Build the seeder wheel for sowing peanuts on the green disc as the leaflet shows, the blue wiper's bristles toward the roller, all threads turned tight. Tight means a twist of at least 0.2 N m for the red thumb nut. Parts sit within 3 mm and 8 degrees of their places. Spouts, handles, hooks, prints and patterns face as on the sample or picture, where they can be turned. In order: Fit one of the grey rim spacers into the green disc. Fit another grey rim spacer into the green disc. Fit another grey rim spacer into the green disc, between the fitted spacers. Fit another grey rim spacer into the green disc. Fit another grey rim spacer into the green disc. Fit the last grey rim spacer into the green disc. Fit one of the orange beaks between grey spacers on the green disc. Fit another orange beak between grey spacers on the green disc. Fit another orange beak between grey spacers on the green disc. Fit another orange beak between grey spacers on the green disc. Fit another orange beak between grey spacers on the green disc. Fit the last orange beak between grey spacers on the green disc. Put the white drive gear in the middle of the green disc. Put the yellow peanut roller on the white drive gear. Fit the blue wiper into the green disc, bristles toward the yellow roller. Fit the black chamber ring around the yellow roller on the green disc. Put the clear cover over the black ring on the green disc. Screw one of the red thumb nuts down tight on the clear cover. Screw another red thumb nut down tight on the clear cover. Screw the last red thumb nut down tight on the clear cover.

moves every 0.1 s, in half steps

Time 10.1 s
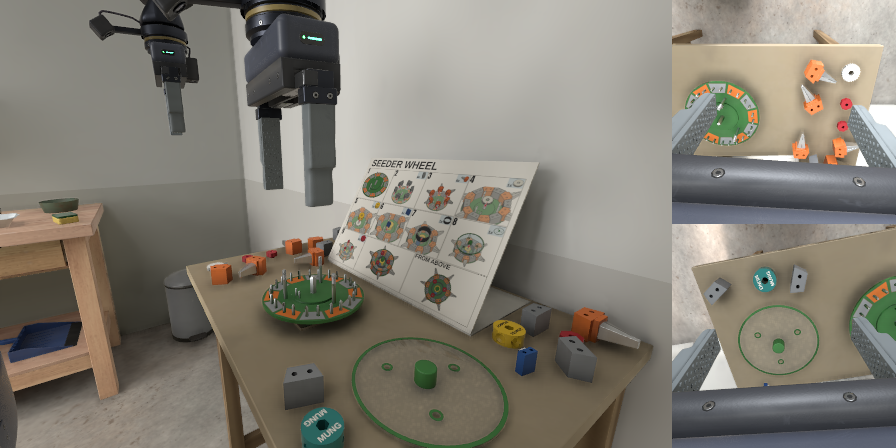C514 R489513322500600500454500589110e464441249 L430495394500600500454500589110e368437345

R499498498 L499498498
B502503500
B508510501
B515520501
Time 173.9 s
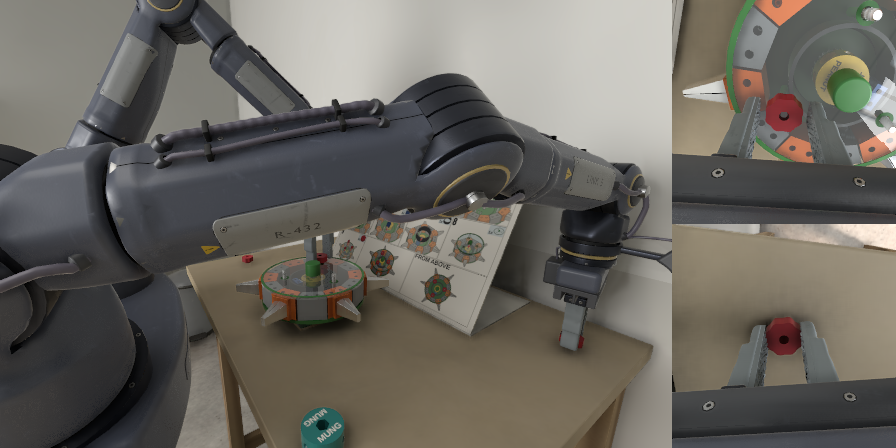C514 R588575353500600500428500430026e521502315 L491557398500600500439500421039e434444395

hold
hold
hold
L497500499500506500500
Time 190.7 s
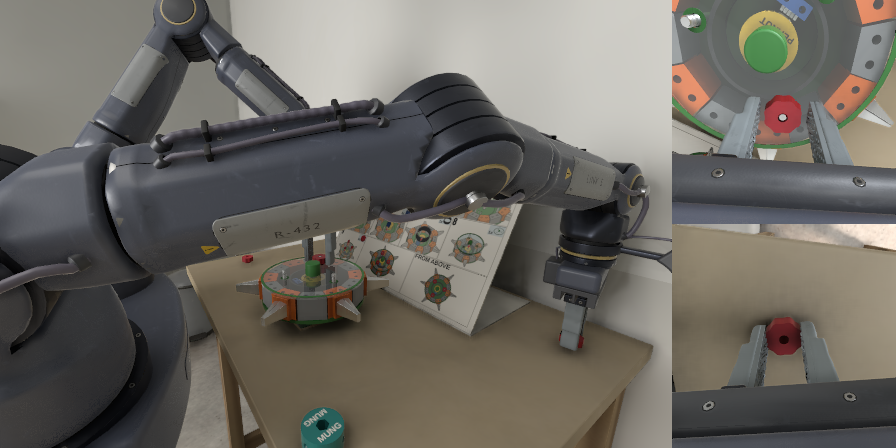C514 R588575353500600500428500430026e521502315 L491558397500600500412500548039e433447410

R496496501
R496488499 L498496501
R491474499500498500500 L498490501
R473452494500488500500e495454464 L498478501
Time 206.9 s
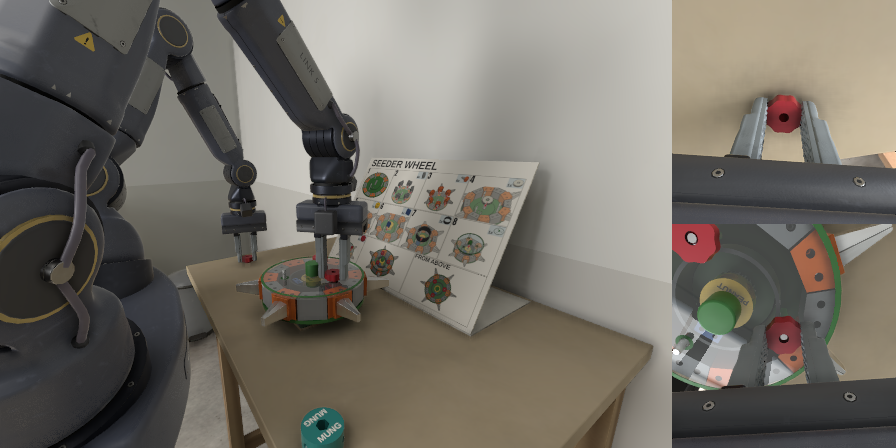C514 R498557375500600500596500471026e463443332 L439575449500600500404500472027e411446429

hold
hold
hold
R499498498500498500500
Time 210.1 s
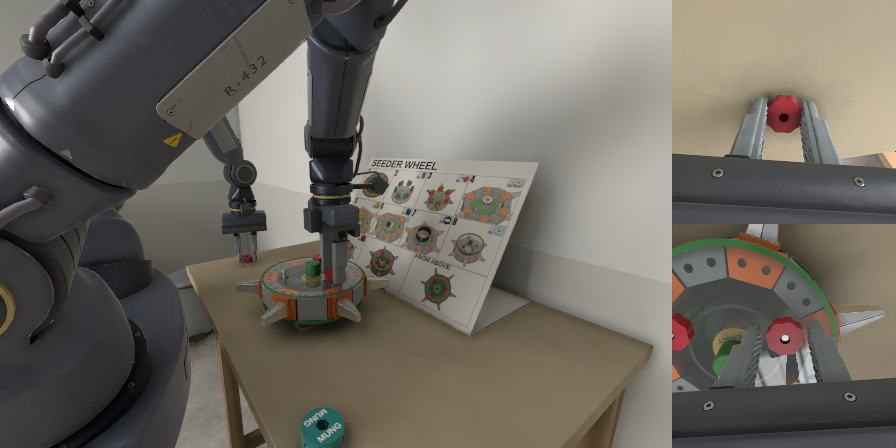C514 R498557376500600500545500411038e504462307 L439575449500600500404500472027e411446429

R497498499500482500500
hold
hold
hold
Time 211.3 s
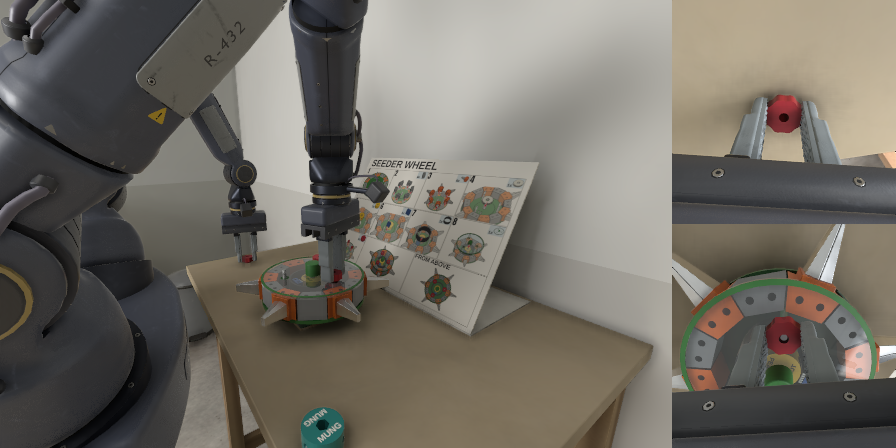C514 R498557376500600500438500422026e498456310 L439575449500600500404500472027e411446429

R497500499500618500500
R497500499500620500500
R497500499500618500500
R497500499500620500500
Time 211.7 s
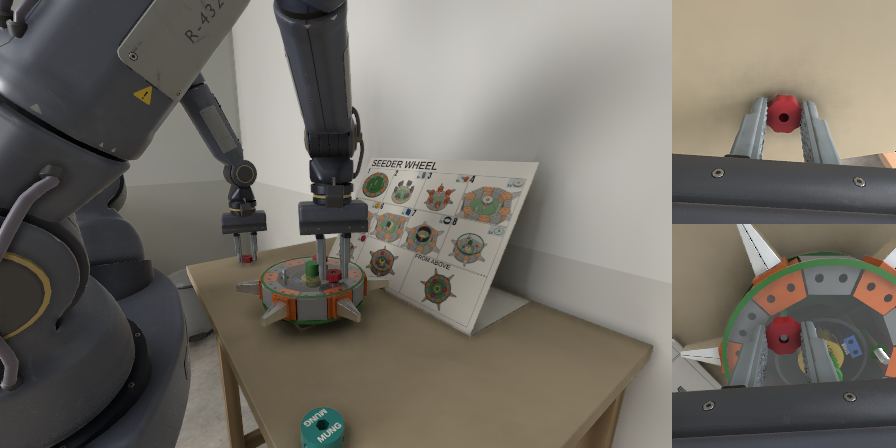C514 R498557376500600500400500497026e492451313 L439575449500600500404500472027e411446429

R497500499500622500500
R496500499500622500500e474486517
R496500499499620498500
R496500499499616498500
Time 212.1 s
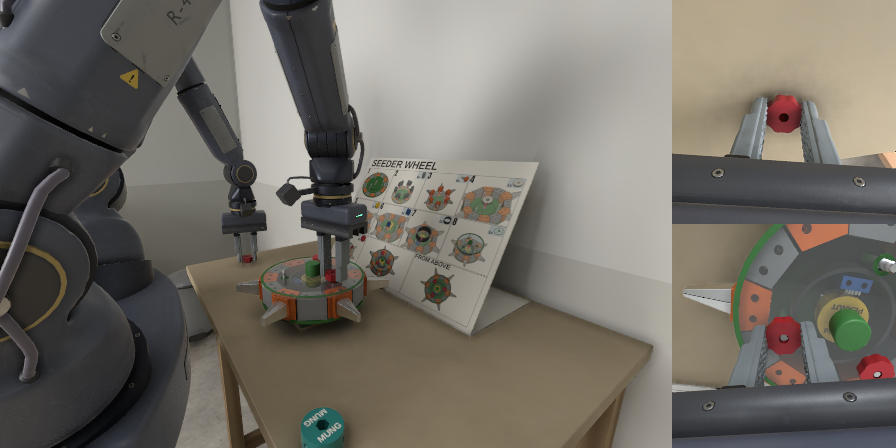C514 R498557376500600500435500576026e486448317 L439575449500600500404500472027e411446429

R496500499500620500500
R496500499500620500500
R496500499500618500500
R496500499500620500500
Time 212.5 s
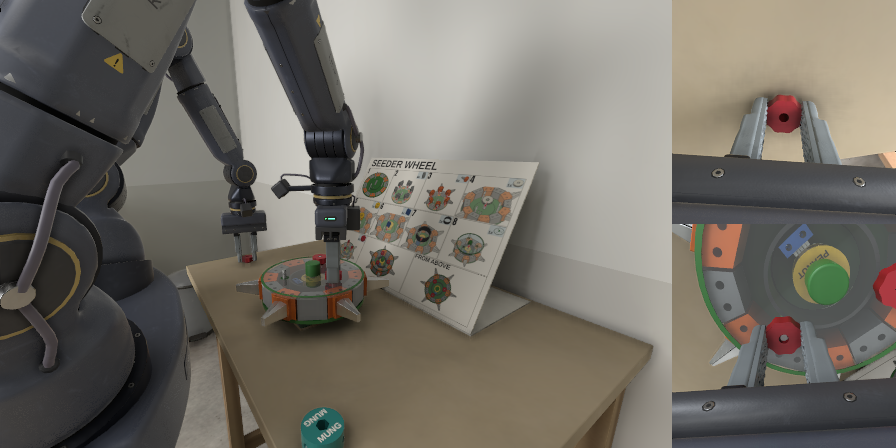C514 R498557376500600500517500599026e479445321 L439575449500600500404500472027e411446429

R496500499500620500500
R496500499500620500500
R496500499500620500500e470494524
R496500499500620500500
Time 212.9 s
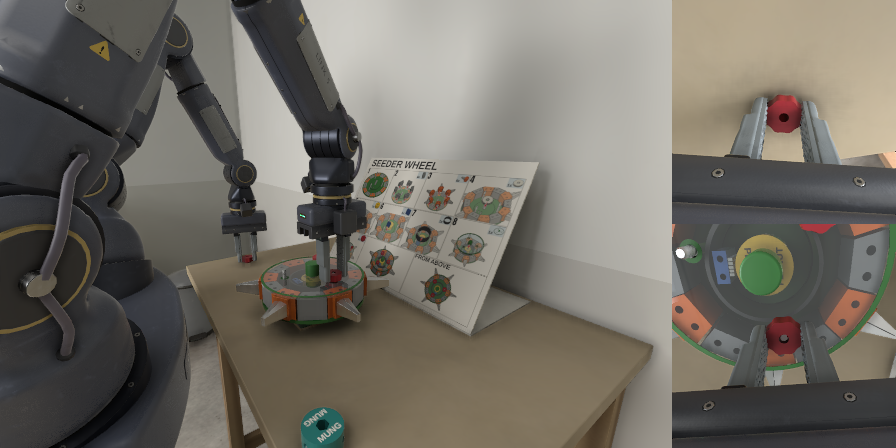C514 R498557376500600500587500549026e472443326 L439575449500600500404500472027e411446429

R496500501500618500500
R496500501500618500500
R496500501500616500500
R496500499500600500500e439506547
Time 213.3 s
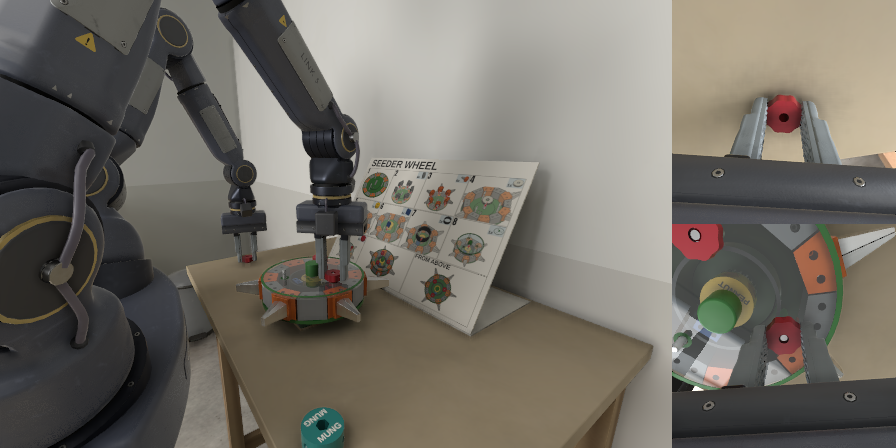C514 R498557376500600500594500466026e464443332 L439575449500600500404500472027e411446429

R496500501500580500500e430512556
R496500501500546500500
hold
R498500501500502500500
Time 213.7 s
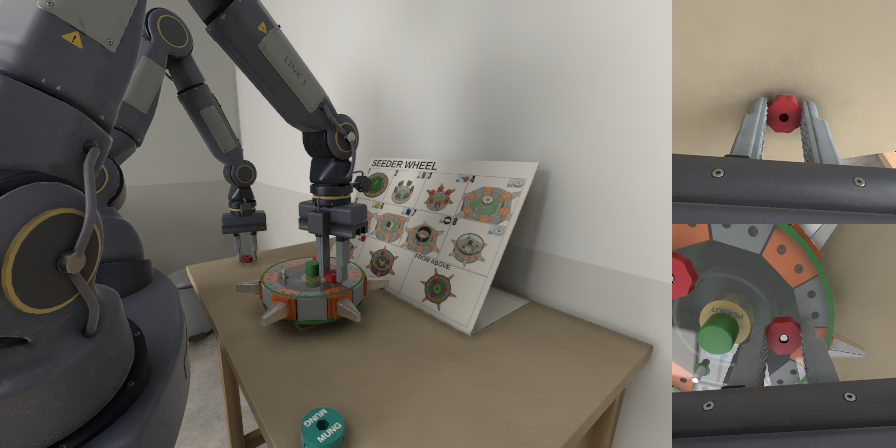C514 R498557376500600500581500441026e454444339 L439575449500600500404500472027e411446429

hold
R498500501500498500512
hold
hold
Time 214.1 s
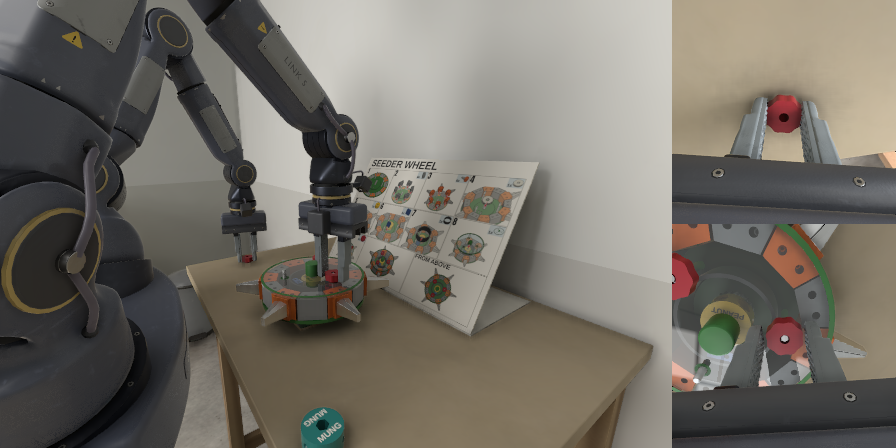C514 R498557376500600500581500441038e454444339 L439575449500600500404500472027e411446429

R497500499
R497500497500494500500e494502506
R497500499500468500500e492504507
R499498498500438500500
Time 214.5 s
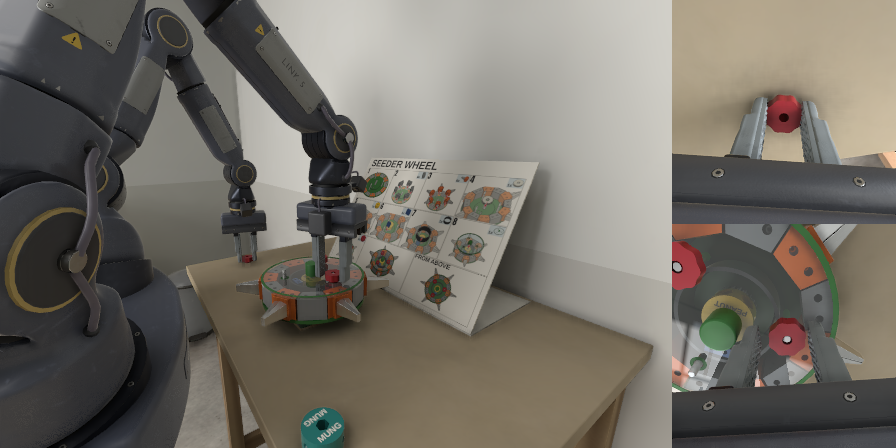C514 R498557376500600500589500454038e453444340 L439575449500600500404500472027e411446429

R501498497500410500500
R501498496500390500500
R499500498500380500500
R499500498500382500500
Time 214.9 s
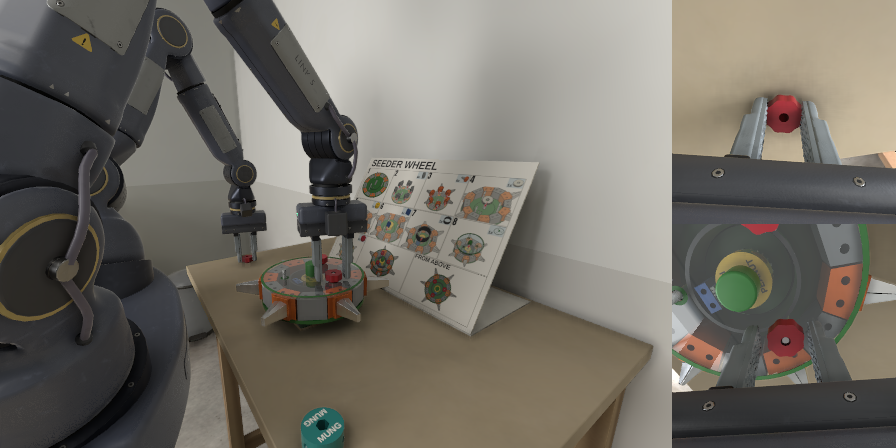C514 R498557376500600500595500532038e460443335 L439575449500600500404500472027e411446429

R499498498500382500500
R499498498500380500500
R499498498500382500500
R499498498500382500500
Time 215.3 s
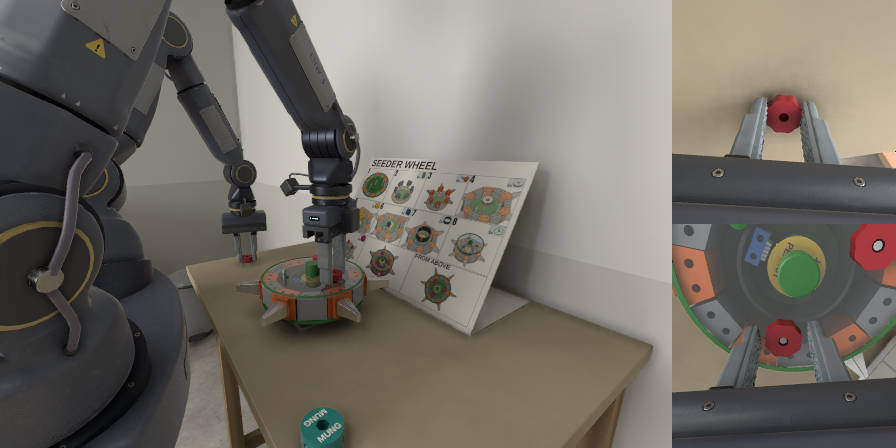C514 R498557376500600500535500594038e469443328 L439575449500600500404500472027e411446429

R499500496500382500500
R497500497498382501500
R499498498500382500500
R500498500501382502500
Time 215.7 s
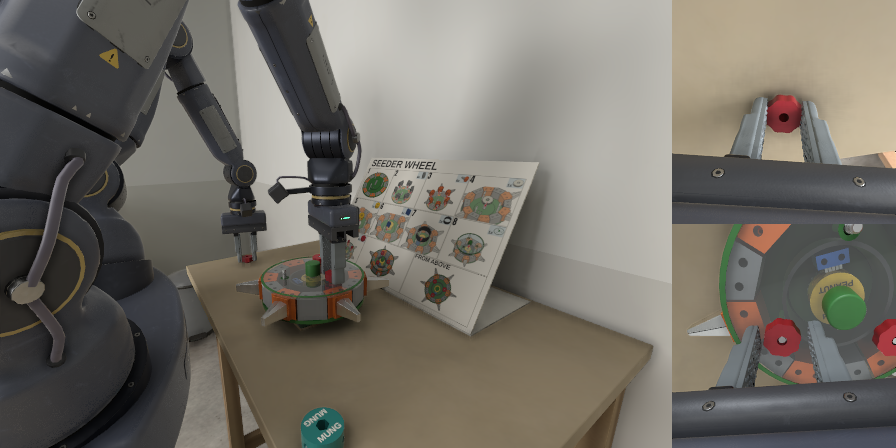C514 R498557376500600500451500587038e476444323 L439575449500600500404500472027e411446429

R499500498500378500500
R499500498500380500500
R499500496500380500500
R499498498500380500500
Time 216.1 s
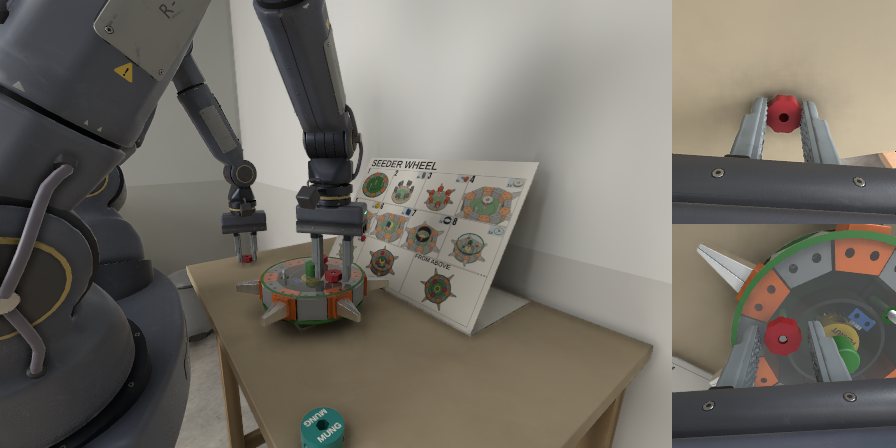C514 R498557376500600500402500518038e483447319 L439575449500600500404500472027e411446429

R497498499500380500500
R497500499500380500500
R499500498500382500500
R499500498500382500500
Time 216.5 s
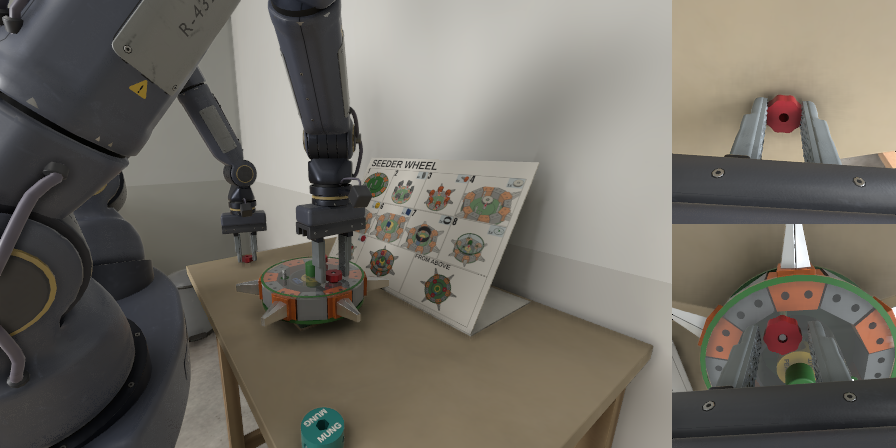C514 R498557376500600500424500435038e490450315 L439575449500600500404500472027e411446429

R499498498500382500500
R499498498500380500500
R499500498500378500500
R499500498500380500500
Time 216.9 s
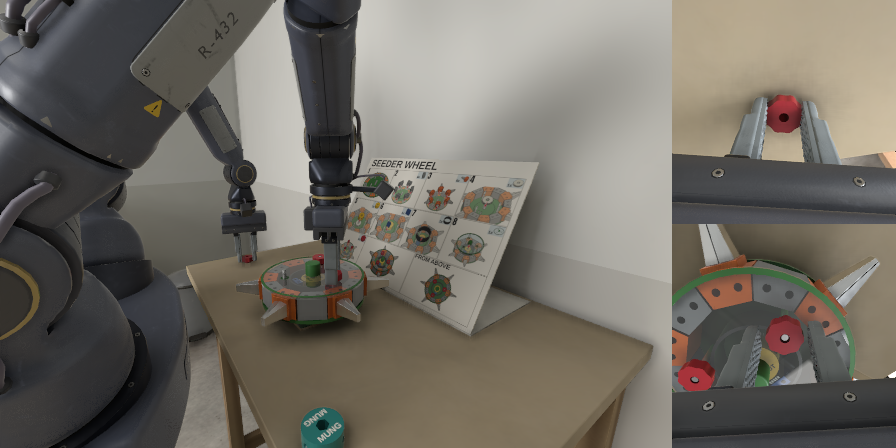C514 R498557376500600500501500400038e496454311 L439575449500600500404500472027e411446429

R499498498500380500500
R497498499502382499500
R497500499502396499500
R499500498500420500462
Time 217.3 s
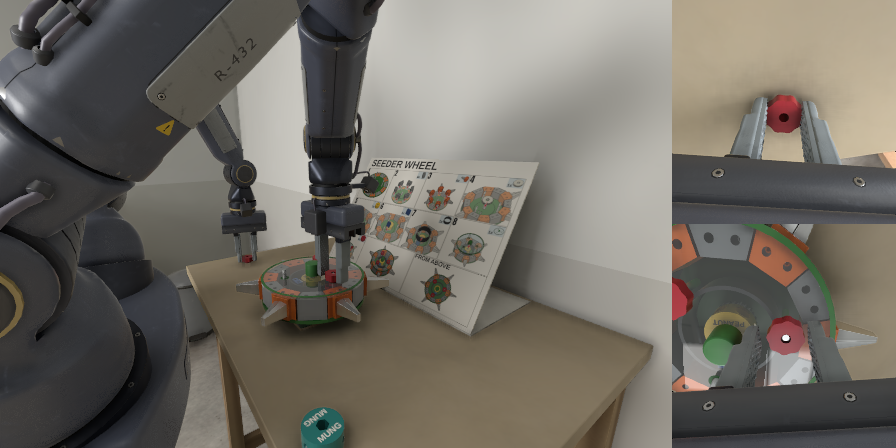C514 R498557376500600500572500431038e501459308 L439575449500600500404500472027e411446429

R499500498500454500500
hold
hold
hold
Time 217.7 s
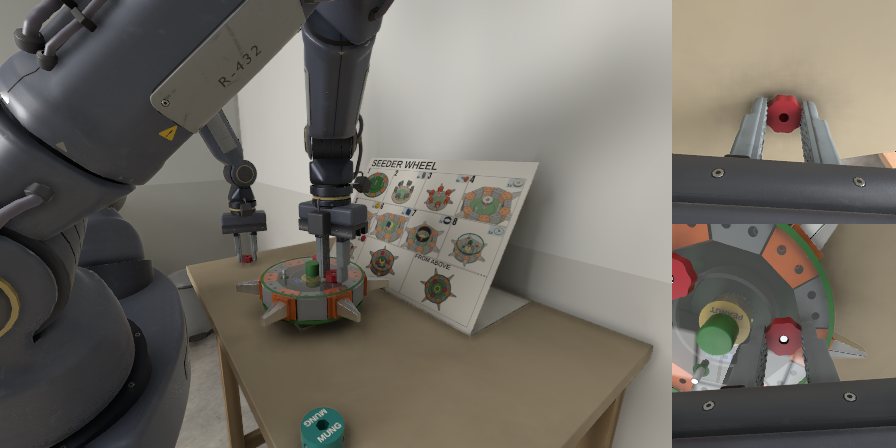C514 R498557376500600500581500441027e502460307 L439575449500600500404500472027e411446429

hold
R496498501500506500500
R496498501500530500500
R496498501501560502500
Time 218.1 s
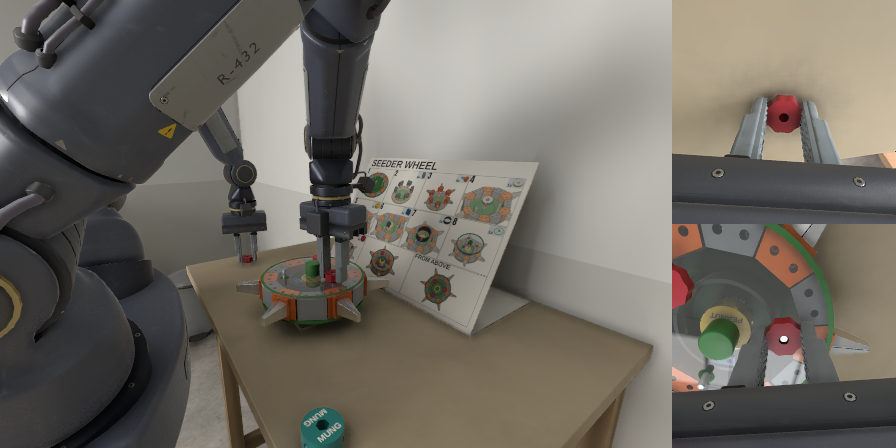C514 R498557376500600500571500430026e502460308 L440575449500600500404500472027e411446429

R496498501500590500500
R498498501500606500500
R498498501500614500500
R498498501502616499500
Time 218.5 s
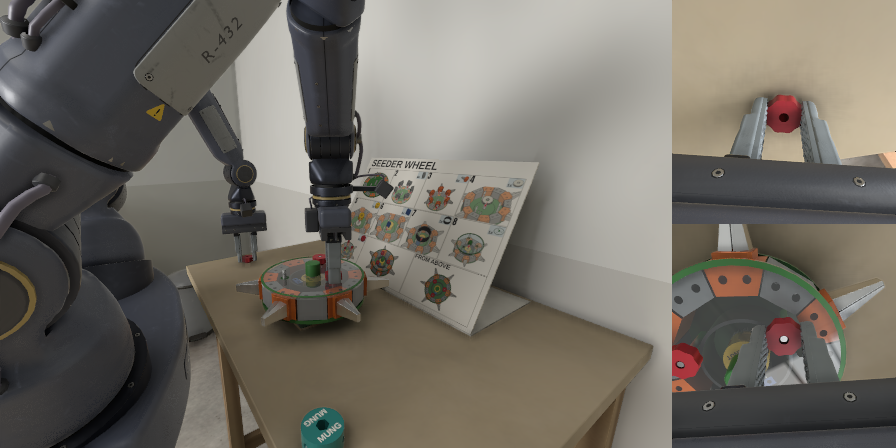C514 R498557376500600500502500400026e497455311 L440575449500600500404500472027e411446429

R498498501502614499500
R497498499502616499500
R497498499502616499500
R497498499502616499500
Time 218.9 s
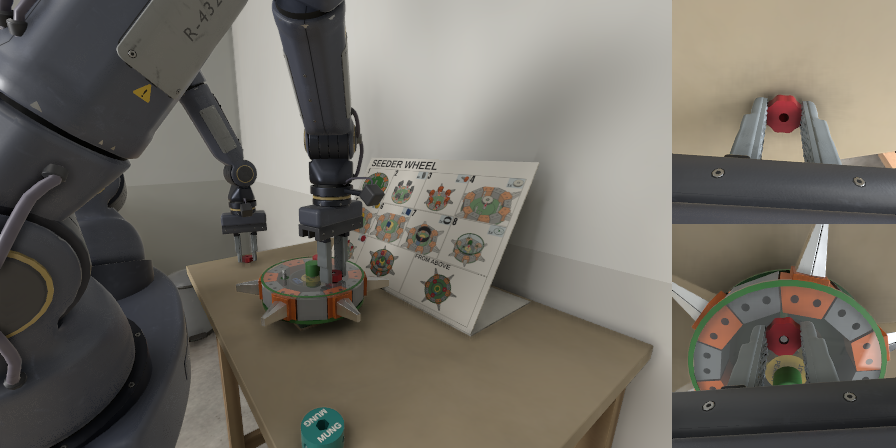C514 R498557376500600500426500432026e491451314 L440575449500600500404500472027e411446429

R497498499502616499500
R497498499500616500500
R497498499500614500500
R496498499499614498500
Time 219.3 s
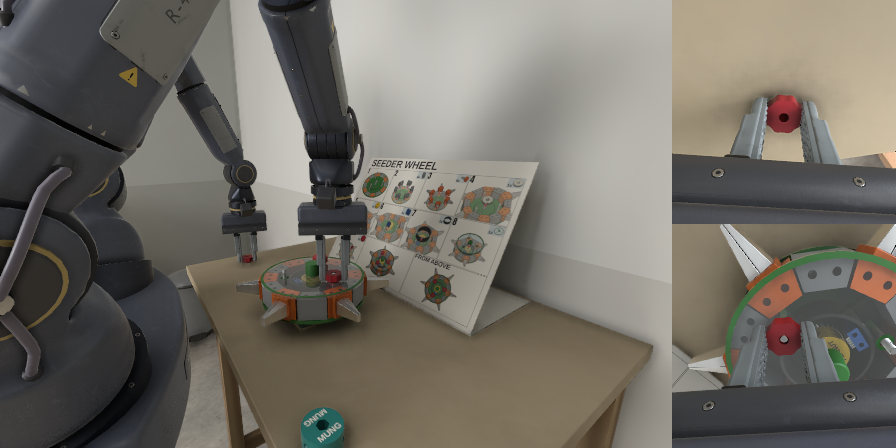C514 R498557376500600500401500510026e485448318 L440575449500600500404500472027e411446429

R496498499499616498500
R496498499500616500500
R496498499500616500500
R496498499499614498500
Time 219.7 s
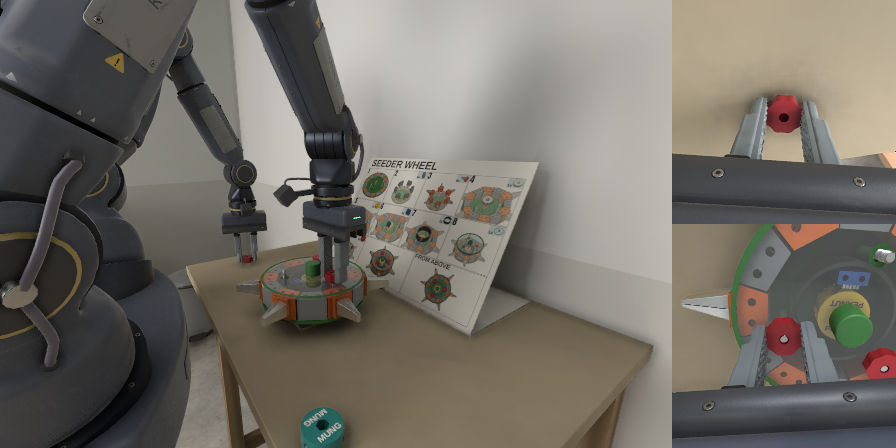C514 R498557376500600500443500582026e478445322 L440575449500600500404500472027e411446429

R496498499499616498500
R496498499500614500500
R496498499500614500500e471494522
R496498499500614500500
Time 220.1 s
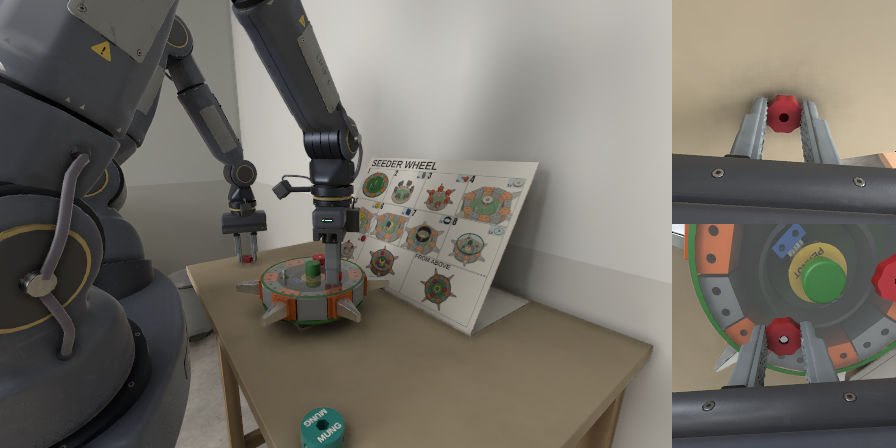C514 R498557376500600500524500597026e472443326 L440575449500600500404500472027e411446429

R496498499500614500500
R496498499500614500500
R496498499500614500500
R496498499500616500500
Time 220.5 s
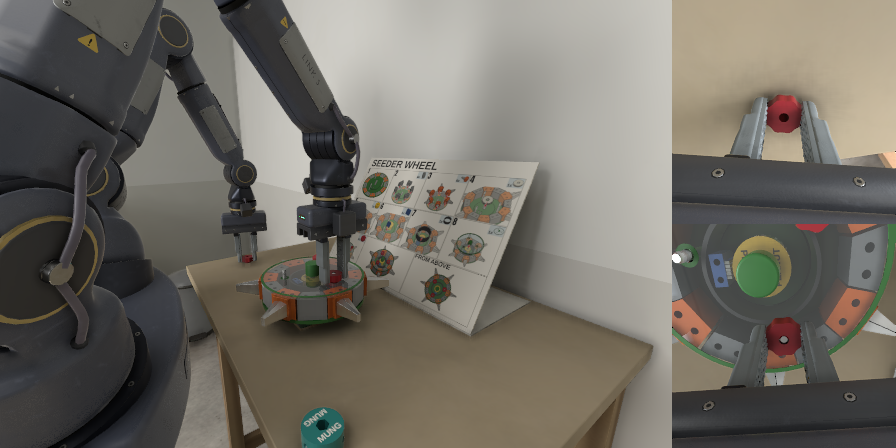C514 R498557376500600500588500547026e464443332 L440575449500600500404500472027e411446429

R496498499500614500500
R496498501500616500500
R496498501500606500500
R496498501500596500500
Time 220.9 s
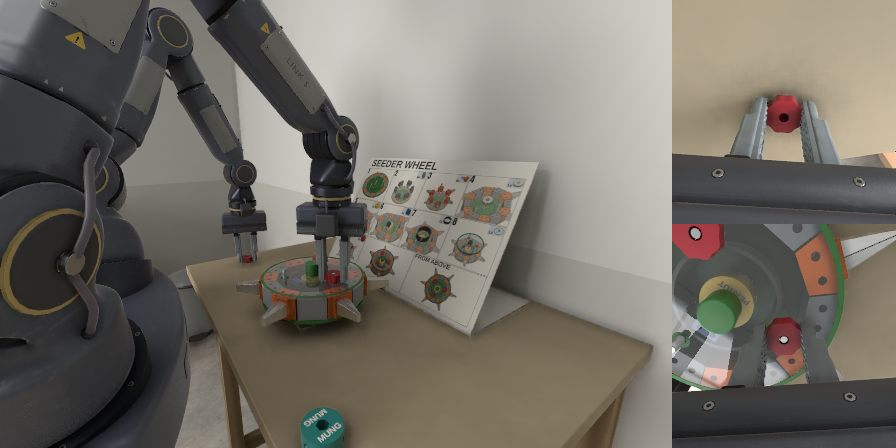C514 R498558376500600500595500469026e456444339 L439575449500600500404500472027e411446429

R496498501500578500500e464512531
R496498501500562500500e458516534
R496498501500536500500
R496498499500516500500
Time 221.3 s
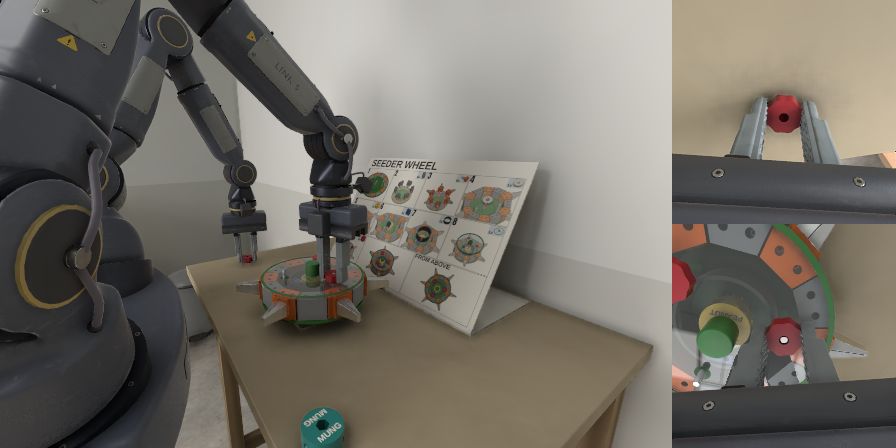C514 R498558376500600500579500438026e449446344 L439575449500600500404500472027e411446429

hold
hold
R496498499500504500512
hold
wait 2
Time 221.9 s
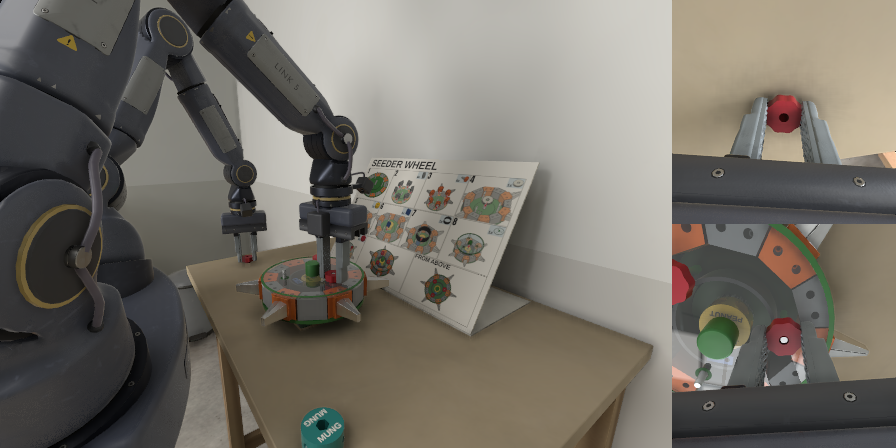C514 R498558376500600500578500438026e449446344 L439575449500600500404500472027e411446429

hold
R499500498
R501498497e496504506 L503494495
R501492497e491504505 L505484490500498500500
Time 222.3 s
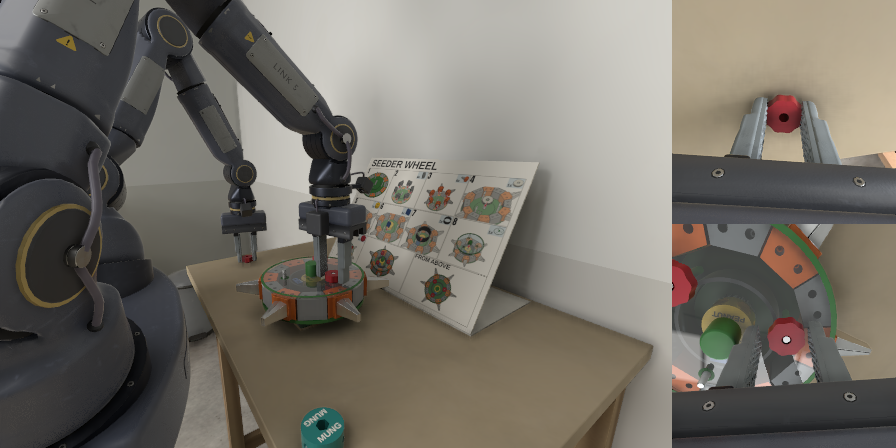C514 R498557376500600500577500437038e448447345 L440575449500600500404500472027e411446429

R501482496500498500500e484500503 L514462472500490500500
R501472491e484494495 L527438445500480500500
R510468478500490500500e496488482 L543420419500472500500
R524474457500480500500e517482469 L554414399500464500500
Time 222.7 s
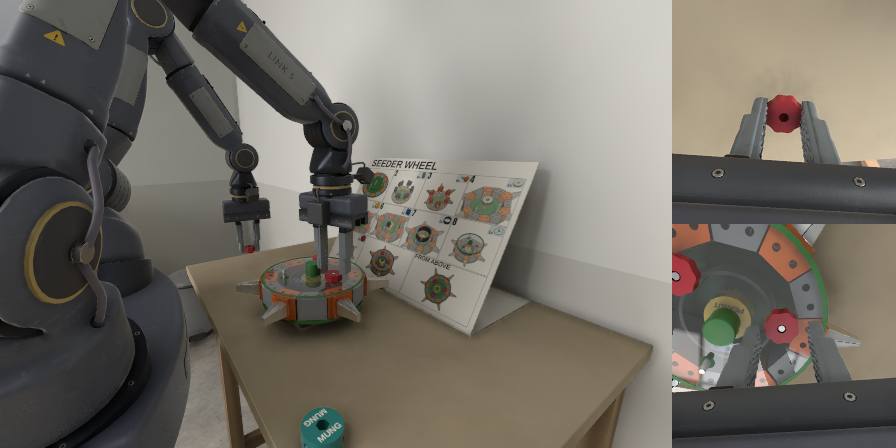C514 R499552374500600500579500439038e445445343 L445563438500600500408500460027e406440419

R541486432501468502500e541478457 L560416391500458500500
R559494410501456502500 L564418385500456500500
R567498395500448500500e572478429 L565430383500456500500e492490469
R571498387500444500500 L565450381498456501500e518494471
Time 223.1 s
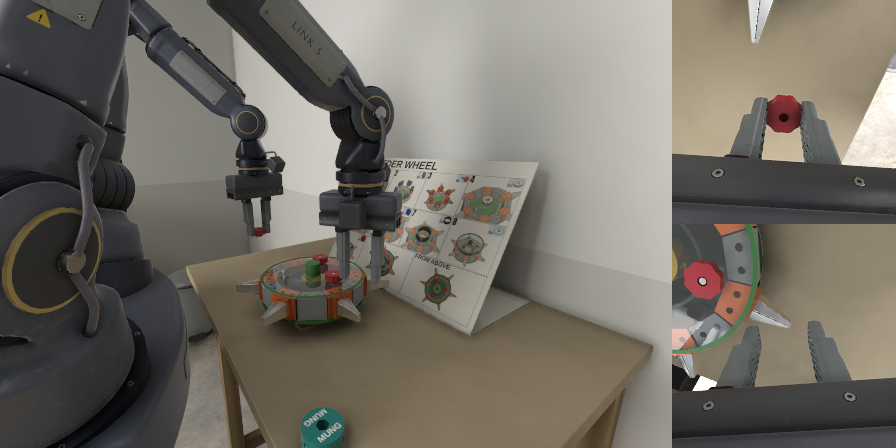C514 R510550356500600500594500466038e457440331 L458546414500600501425501433027e400435409

R570500390500444500500 L562472386498458501500
R572500389499444498500 L564488385499458498500
R564506398499448498500 L556500394499460498500
R554512413500456500500 L547504411499466498500
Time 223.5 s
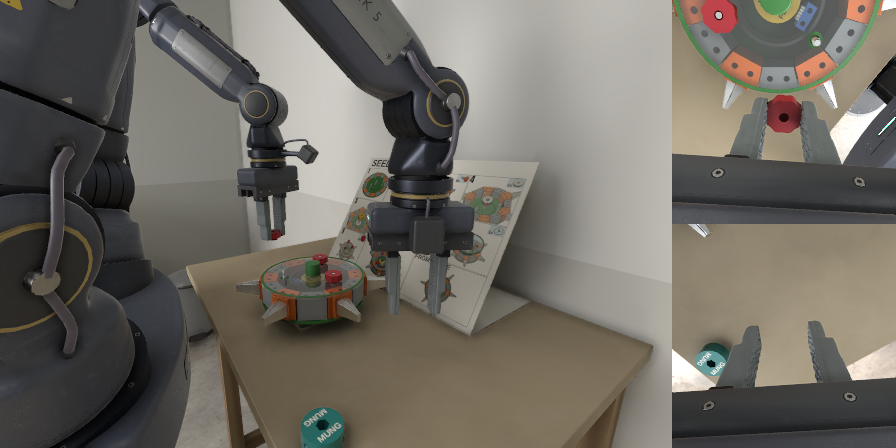C514 R524551333500600500600500505038e469439316 L471543390500600501449501414027e411435399

R539516437500468500500 L536506436498474501500e543504451
R520512464500482500500 L520508464498486501500e528504462
R506506487499492498500 L506506486499494498500
R501500497
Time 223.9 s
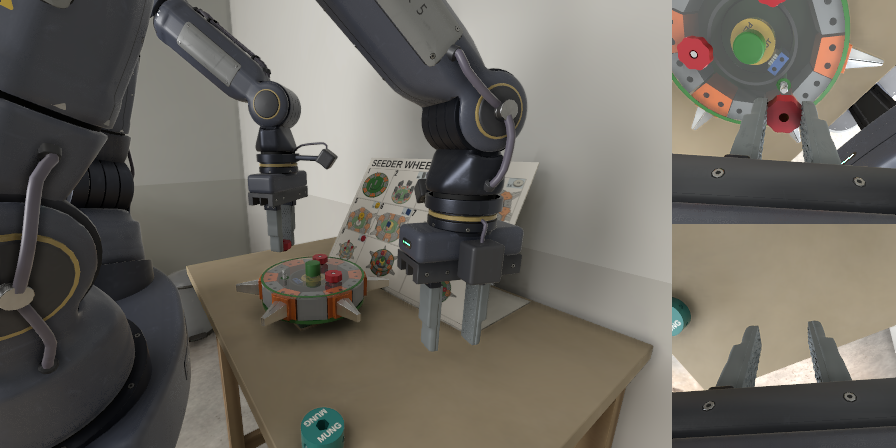C514 R530554324500600500598500521038e475441312 L476545380500600500460500408027e417436391

hold
R498498501500500500500
L498500501
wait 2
L496500501
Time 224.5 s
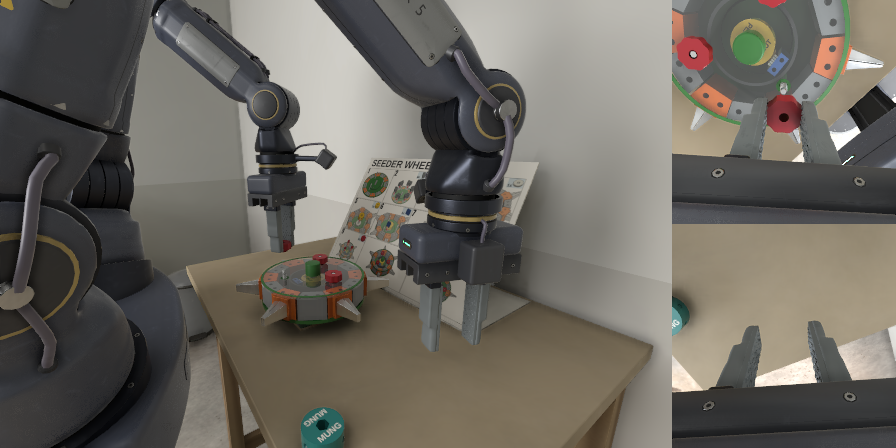C514 R530554324500600500598500522038e475441312 L476545381500600500460500408027e417436391

R500500500
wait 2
R497498499
L498500501
L498502501
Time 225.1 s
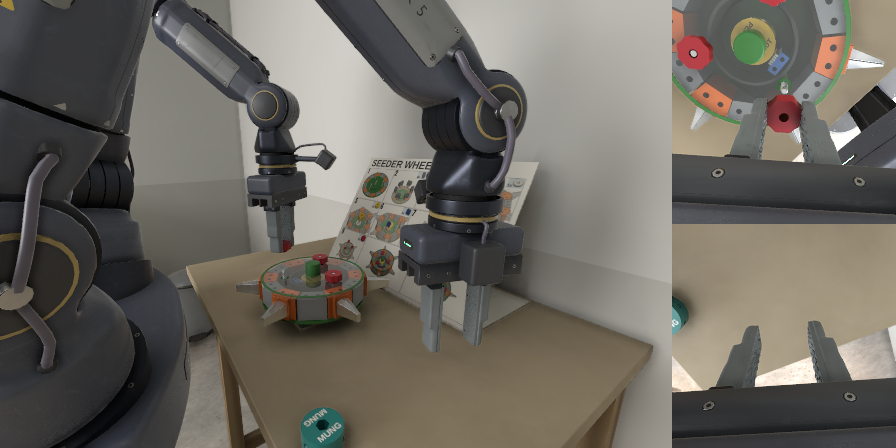C514 R530554324500600500598500522038e475441312 L476545381500600500460500408027e417436391

L498506501e506500487
L498516501e514502477
L497526499e521506472
L497532499e524508471
